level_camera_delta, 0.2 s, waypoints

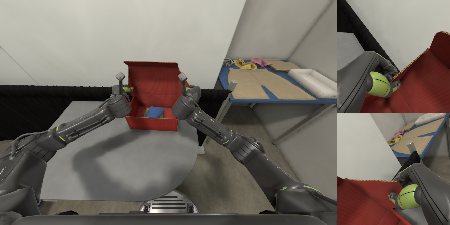R 87 352 482, -31 41 86, 94 1 33, 0, tips 15 44 122, 21 57 125, 4 59 125, -12 63 121, -30 54 107. L -203 357 493, 35 43 83, 92 0 -38, 2, tips 16 -40 123, 21 -59 126, 4 -56 124, -12 -61 121, -28 -54 109. Base. Head 0 48. Camera 1362, 0 74 67, 100 0 0

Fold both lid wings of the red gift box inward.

R487501500500500499500t500502499i499490496m501492497r500499500l505509502 L515501498500501500498t498495498i499509497m500503499r500500500l500500500 B500500500
